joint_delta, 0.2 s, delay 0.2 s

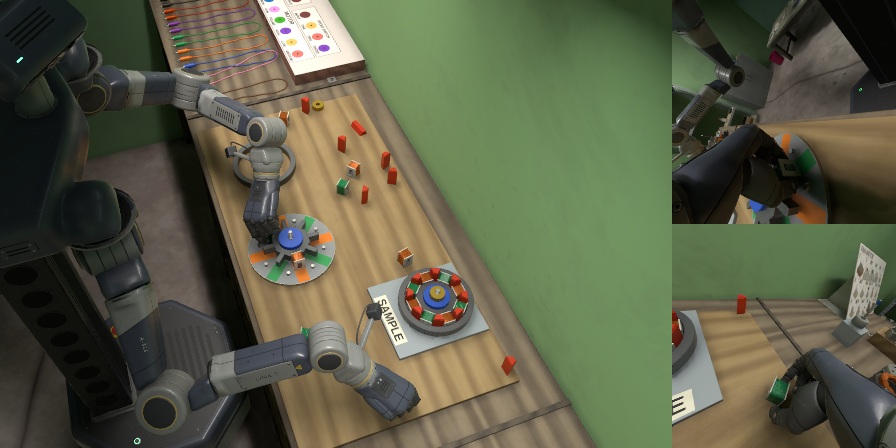R joints 80 48 -66 85 29 -68 50, 511 -516 832, 23 16 -96, 59 -80 0, 20, tips 14 22 125, 15 71 126, 7 43 74, -10 40 66, -21 38 59. L joints 22 58 -79 90 90 -72 -82, 386 -65 841, 22 -24 -95, 71 71 -2, 11, tips 17 -28 124, 16 -63 125, 6 -45 62, -10 -43 56, -22 -42 51. Torso joints 524. Base. Camera 221 -947 2011, 21 58 -79, 94 -34 0

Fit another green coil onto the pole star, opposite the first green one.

R497501500500497496504492t501506500i500494500m500500500r500500500l501500499 L502499500501499500499489t500490497i501509498m500500500r500500500l500500500 B500500500
